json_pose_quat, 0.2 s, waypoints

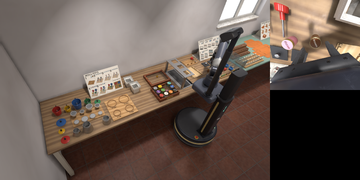R 380 -400 110, 0 0 -100, -50 87 0, 72. Base. Camera -749 1422 1510, 61 -34 -72, -47 -88 1
{"arm": {"position": [0.380, -0.400, 0.110], "rotation": [0.001, 0.258, -0.966, 0.001], "gripper": 0.072}, "base": [0.000, 0.000, 0.000]}

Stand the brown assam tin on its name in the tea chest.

{"arm": {"position": [0.381, -0.400, 0.104], "rotation": [0.001, 0.258, -0.966, 0.002]}}
